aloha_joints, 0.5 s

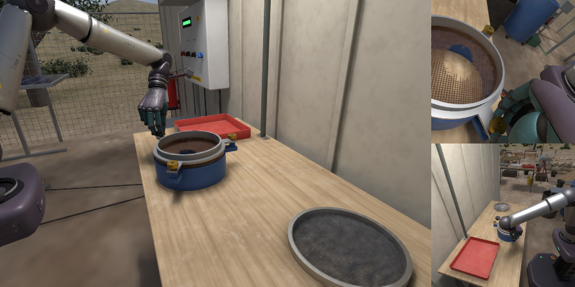R joints -24 37 -13 78 -13 97 147, 501 45 905, 0 0 -100, -70 -71 0, 18, tips 15 29 124, 23 63 126, 6 62 125, -10 40 63, -21 39 57. Torso joints 556. Base. Camera 243 -674 1162, 50 77 -39, 83 -56 -4
[-0.411, 0.640, -0.231, 1.358, -0.219, 1.698, 2.566, 0.19, 0.015, 0.029, 0.124, 0.023, 0.063, 0.126, 0.006, 0.062, 0.125, -0.010, 0.040, 0.063, -0.021, 0.039, 0.057, 0.556, 0.000, 0.000, 0.000]

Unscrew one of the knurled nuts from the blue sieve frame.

[-0.472, 0.397, -0.142, 1.725, -0.627, 1.217, 2.015, 0.03, 0.016, 0.048, 0.118, 0.022, 0.052, 0.122, 0.005, 0.053, 0.122, -0.010, 0.040, 0.058, -0.021, 0.039, 0.054, 0.556, 0.000, 0.000, 0.000]
